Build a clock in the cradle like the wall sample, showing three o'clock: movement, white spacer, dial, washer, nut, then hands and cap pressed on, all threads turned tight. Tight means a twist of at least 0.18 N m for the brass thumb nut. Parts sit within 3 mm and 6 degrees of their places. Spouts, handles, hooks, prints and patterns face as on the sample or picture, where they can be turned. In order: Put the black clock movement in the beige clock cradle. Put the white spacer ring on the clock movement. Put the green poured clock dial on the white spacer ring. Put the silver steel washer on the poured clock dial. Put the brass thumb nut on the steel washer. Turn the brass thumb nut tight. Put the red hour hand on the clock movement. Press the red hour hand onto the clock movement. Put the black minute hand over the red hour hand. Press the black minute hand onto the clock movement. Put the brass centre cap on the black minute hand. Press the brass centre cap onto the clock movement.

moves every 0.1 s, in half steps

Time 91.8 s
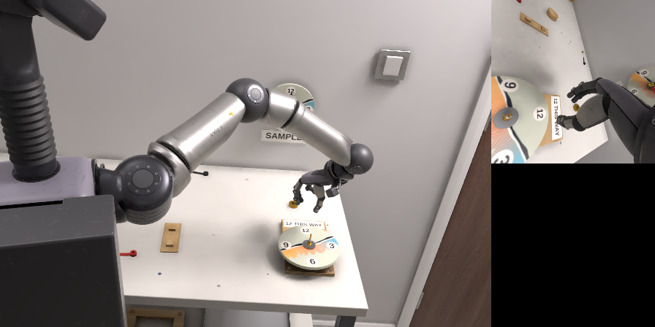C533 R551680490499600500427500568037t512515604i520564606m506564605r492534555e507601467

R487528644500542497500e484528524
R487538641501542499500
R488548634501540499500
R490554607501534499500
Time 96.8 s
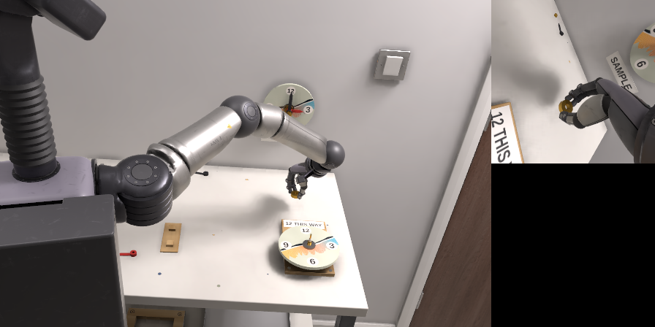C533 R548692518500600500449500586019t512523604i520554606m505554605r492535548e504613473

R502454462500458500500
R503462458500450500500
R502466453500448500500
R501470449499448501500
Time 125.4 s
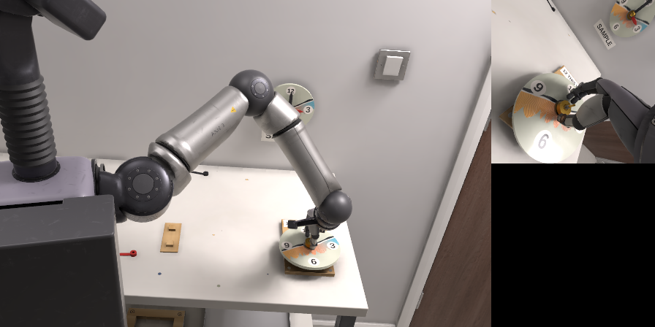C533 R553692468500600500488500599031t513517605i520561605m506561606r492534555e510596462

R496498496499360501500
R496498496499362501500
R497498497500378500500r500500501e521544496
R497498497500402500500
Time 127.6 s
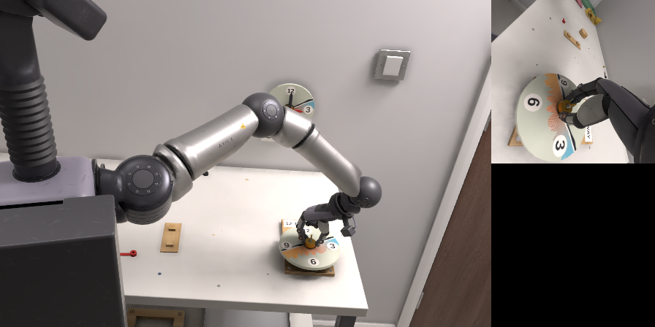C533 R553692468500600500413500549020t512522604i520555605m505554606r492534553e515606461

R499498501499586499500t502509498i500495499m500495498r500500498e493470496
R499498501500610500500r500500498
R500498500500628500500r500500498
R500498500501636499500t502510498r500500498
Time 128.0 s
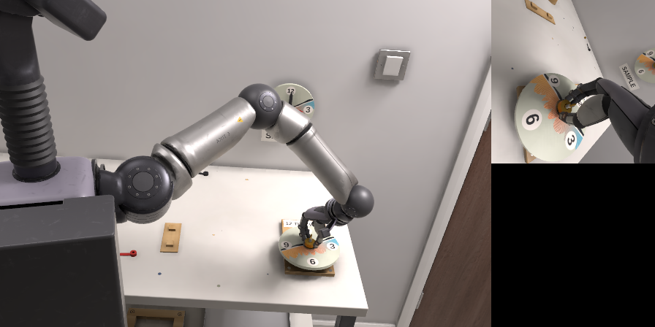C533 R553692468500600500449500586019t512522604i520554605m506553605r492534551e513600461

R500498500500640500500t502512497r500500498e463448508
R500498500500640500500t502513497i499495499r500500498
R499498499500640500500r500501498
R499498499500640500500t503513497
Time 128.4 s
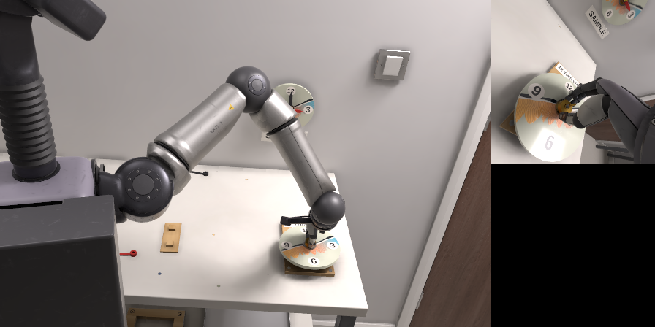C533 R553692468500600500523500597019t512522604i520554605m506553605r492534548e506592463

R499498499500640500500i499495498
R497498500500640500500
R497500500500640500500r500501499
R497500500500640500500
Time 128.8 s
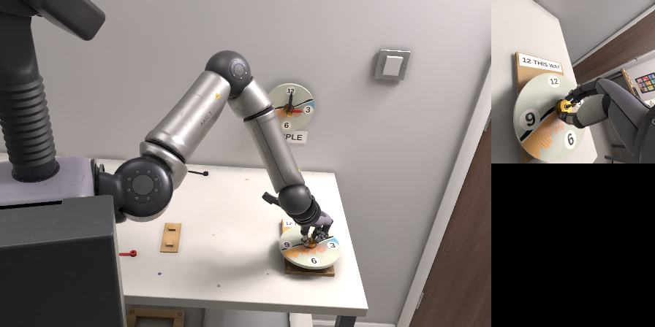C533 R553692468500600500584500554019t512522605i520554605m506553605r492535547e496587467

R497500500500640500500
R497500500500640500500
R496500501500640500500
R496500501500640500500
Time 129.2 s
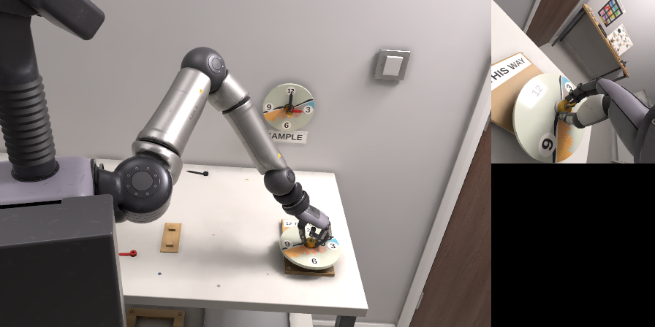C533 R553692467500600500598500481019t513522605i520554605m506553605r492536547e484590475

R496500501500640500500e475558535
R496500501500640500500
R497500503499640499500
R499500501499640499500e549564508
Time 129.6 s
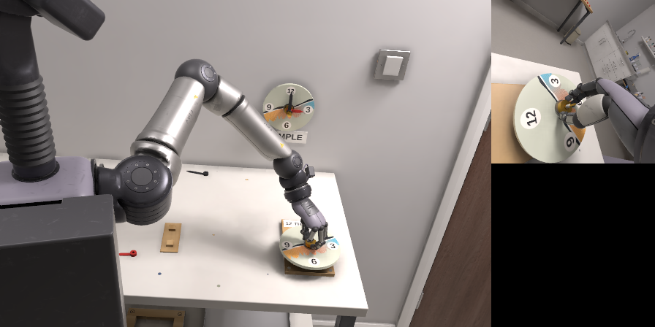C533 R553692467500600501557501418019t512522605i520554605m506553605r492536547e482599480

R499500501499638499500
R499498501500638500500
R500498500500638500500
R500498500499636501500
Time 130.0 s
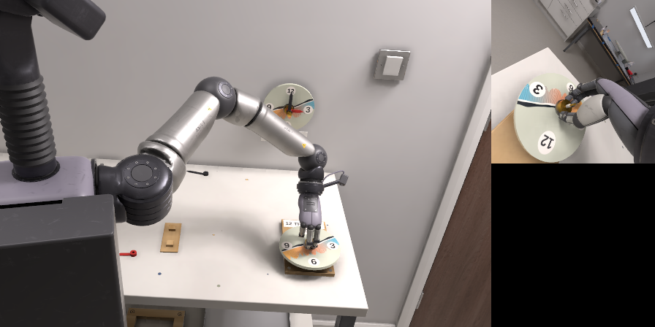C533 R552692467501600501484501401019t512522604i521554605m506553605r492536547e492607478

R501498499499620501500
R501498499499598501500
R501498499500564500500
R501498499500534500500
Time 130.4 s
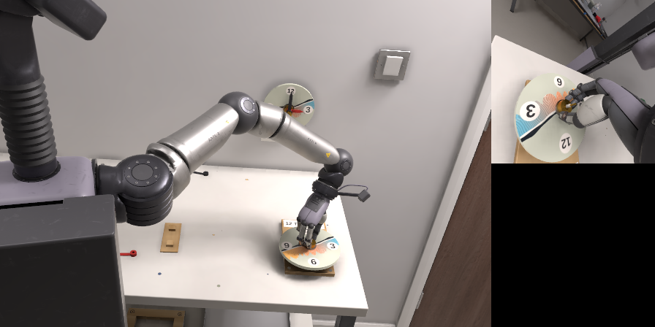C533 R552692468500600500433500426019t512522604i521554605m506553605r492536547e503612473

Rt504512497
hold
hold
hold
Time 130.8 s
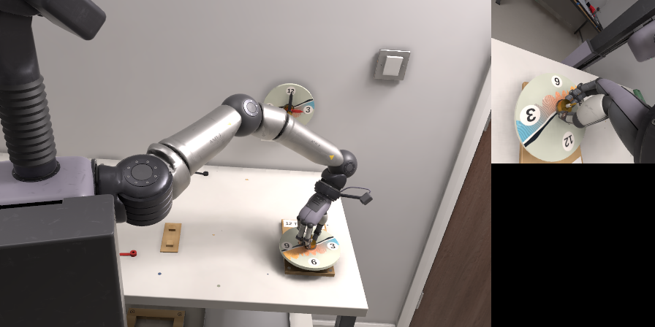C533 R552692468500600500428500430019t513523604i521555605m506554605r492536547e505612472

R499498499500498500500t501506498i499497499m500498499
R499498499500492500500t499500500i500499500m500499500
R499498499500472500500t500498500i500501500m500501500
R500498497500448500500t500497500i500503500m500503500
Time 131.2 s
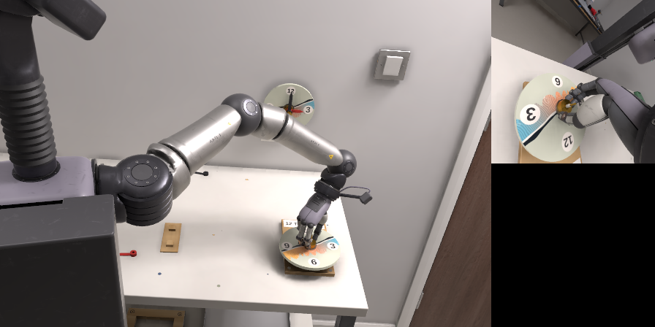C533 R552692468500600500431500427021t513521605i521556605m505554605r492536547e504612473

R500498497500416500500t500496500i500504500m500504500
R499498499500390500500m500504500
R497498500500372500500m500503500
R497496500500366500500m500503500r500499502
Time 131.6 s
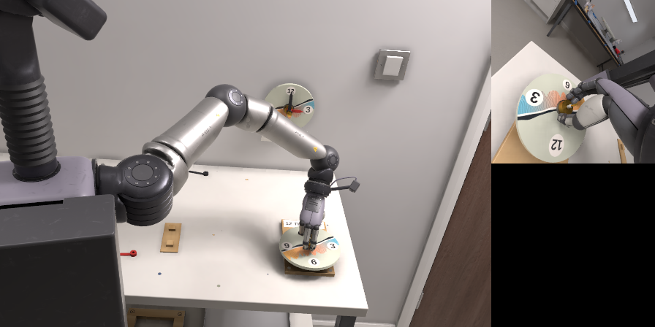C533 R553692467500600500477500403029t513518605i521560605m506559605r492536547e494609478

R500496500500362500500r500499504
R500496500500362500500i499501500r500498506e432444507
R500496500499362499500r500499505
R500496500499362499500t500501500r500499504
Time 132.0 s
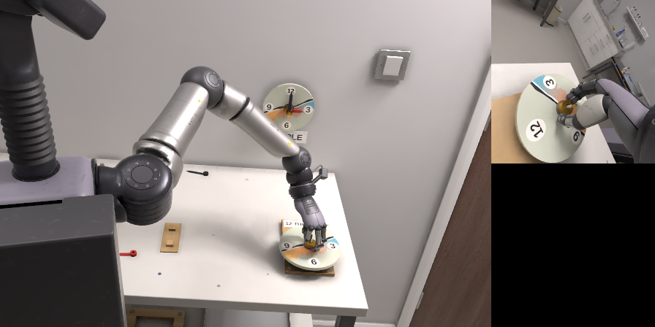C533 R553692467500600500549500413031t513517605i520561605m506561606r492534552e482600480

R499498501499362499500r500500503
R499498501500360500500
R499498501500360500500
R499498501503362500500e560454453
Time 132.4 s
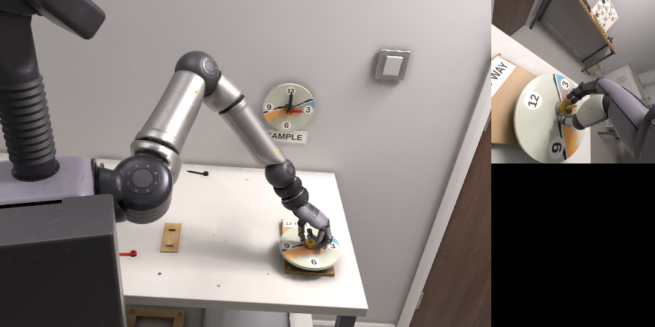C533 R553692467500600499596500471030t513518605i520561605m506561606r492534555e482591476

R497498503503362500500
R496500504503362500500
R494500503501362501500
R494500503501362501500
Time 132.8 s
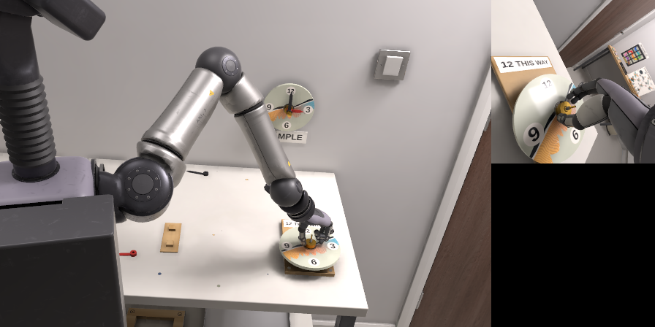C533 R554692468500600499590500544031t513517605i520561605m506561606r492534555e494587468

R496498501501362501500
R494498500501362501500
R496498499501362501500
R496500499500362500500t499501500
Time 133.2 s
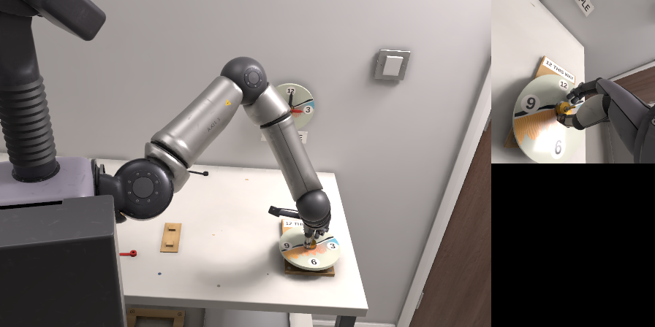C533 R553692468500600500535500594031t513517605i520561605m506561606r492534555e506589461

R497500497500362500500t499502500
R497500497500362500500
R496498496499362501500
R496498496499364501500
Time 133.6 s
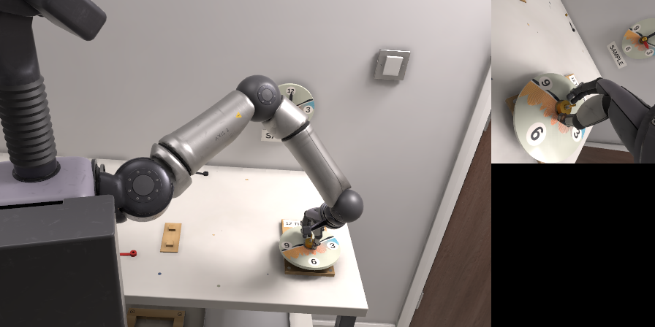C533 R553692468500600500460500592030t512518605i520561605m506561606r492534555e513597459

R496498496499380501500t500500499
R497498497500404500500
R499498499500438500500t500499500
hold
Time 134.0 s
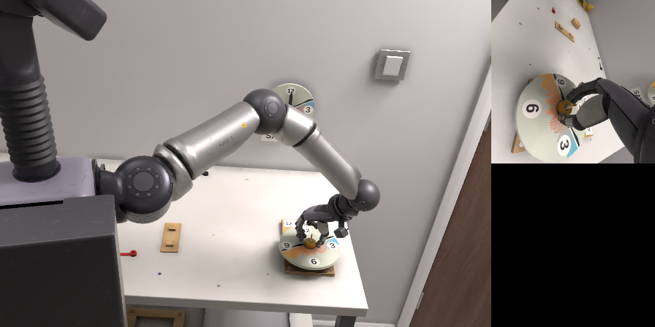C533 R553692468500600500417500555030t512518604i520561605m506561606r492534555e515604460

hold
hold
hold
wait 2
Rt500505500i500495500m500494500
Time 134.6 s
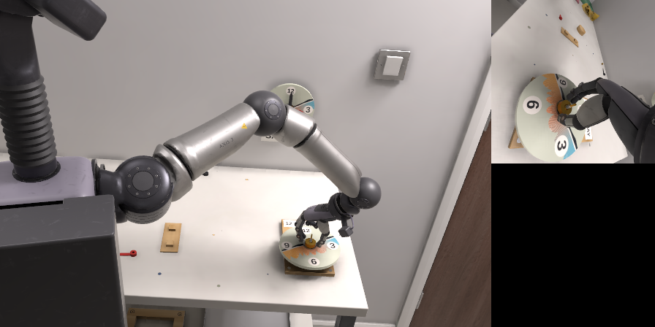C533 R553692468500600500414500551031t512518605i520561605m506561606r492534555e516604460

R499498499500502500500
Rt500505500i500495500m500494500
R499498499500504500500t501500500i500495500m500494500
R497498500500504500500t500502499i500499499m500498499
